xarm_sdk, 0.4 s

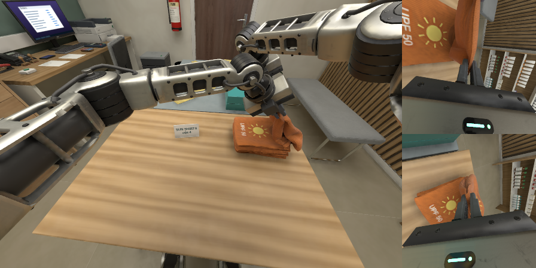R 587 -260 197, -1 -59 -81, -10 -80 59, 7. L 460 -245 197, 19 -72 -67, -18 -69 70, 8. Base. Head 0 46. Camera 121 0 451, 70 0 -72, 0 -100 0
right.set_servo_cartesian([587.4, -259.8, 197.3, 144.1, -2.8, -5.3])
right.set_gripper_position(57)
left.set_servo_cartesian([459.9, -244.9, 196.5, 133.8, -15.2, 0.3])
left.set_gripper_position(58)
base.move(0.0, 0.0, 0.0)
head.move(0.1, 45.8)

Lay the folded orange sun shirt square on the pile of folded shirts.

right.set_servo_cartesian([589.5, -243.3, 185.8, 144.4, -2.8, -5.3])
right.set_gripper_position(37)
left.set_servo_cartesian([462.1, -228.3, 186.2, 135.5, -15.2, 0.2])
left.set_gripper_position(31)
base.move(0.0, -0.1, 0.0)
head.move(0.0, 45.6)
